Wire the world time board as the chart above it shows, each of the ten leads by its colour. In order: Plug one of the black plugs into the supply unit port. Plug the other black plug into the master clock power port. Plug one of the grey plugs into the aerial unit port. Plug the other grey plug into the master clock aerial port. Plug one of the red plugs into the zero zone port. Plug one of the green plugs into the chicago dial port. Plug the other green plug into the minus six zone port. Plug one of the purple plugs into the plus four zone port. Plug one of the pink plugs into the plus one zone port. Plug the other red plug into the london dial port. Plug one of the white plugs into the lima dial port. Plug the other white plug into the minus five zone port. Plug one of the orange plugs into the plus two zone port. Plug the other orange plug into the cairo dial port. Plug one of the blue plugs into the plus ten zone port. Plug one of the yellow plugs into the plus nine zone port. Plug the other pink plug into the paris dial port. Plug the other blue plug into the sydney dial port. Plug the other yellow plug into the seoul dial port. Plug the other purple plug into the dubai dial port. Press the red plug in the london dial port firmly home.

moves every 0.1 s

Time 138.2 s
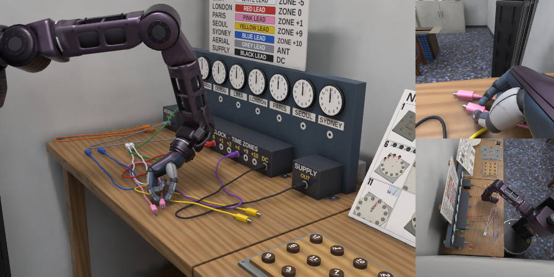C518 R475622508507578437401500488001t514530603i514550603m505537561r492534554l482533549e474527531

Ri499507502m500500501
R499501500500500500500t498490502i498508503
Rt499496501i499503501
Rt500499500
Rt500507500i501492500
hold
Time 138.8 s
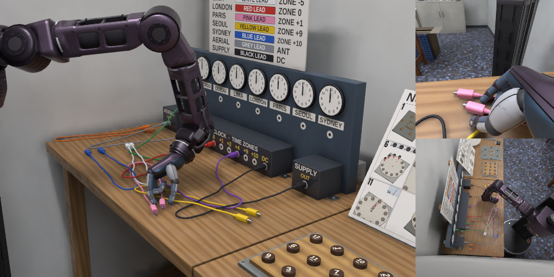C518 R475622508507577437401500488011t513522605i513556606m505537562r492534556l482533550e474528531

R500500500i501492500
R500501499t500506499i501492499
Rt500502499i500496499
Rt500507498i501492497m500500499r500500499l501500499
Rt501512496i502487495m500500497r500500497l501500498
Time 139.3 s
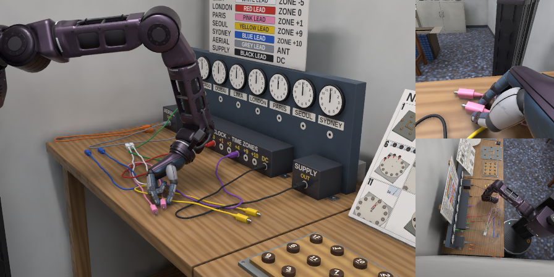C518 R475622508507577437401500488003t513527605i513549606m505537562r492534555l482533550e474528531

Rt501514495i503485494
Rt501514495m500500497l501500498
R498497500500499500500t500515495i502485494m500500497r500500498l501500498
R498485498500496499500t501518493i502482492r500500498
R499471498500492499500t502516494i502484493m500500497r500500498l500500498
